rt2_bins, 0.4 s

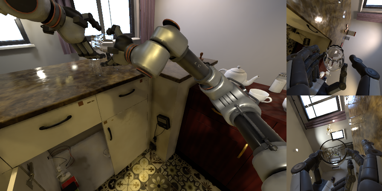R 646 -18 1199, 90 44 6, -2 18 -98, 60, tips 0 -41 145, 23 78 145, 0 36 147, -23 78 145. L 645 23 1212, 72 -52 -47, 45 -17 87, 83, tips 0 51 145, 23 -50 146, 0 -50 147, -23 -50 147. Base. Head -14 32. Camera 138 -23 1271, 83 -21 -52, -25 -97 0

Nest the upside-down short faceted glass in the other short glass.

0 125 101 119 124 130 127 164 128 128 128 128 128 128 128 128 128 128 128 128 102 170 141 135 120 118 85 128 128 128 128 128 128 128 128 128 128 128 128 128 128 128 128 128
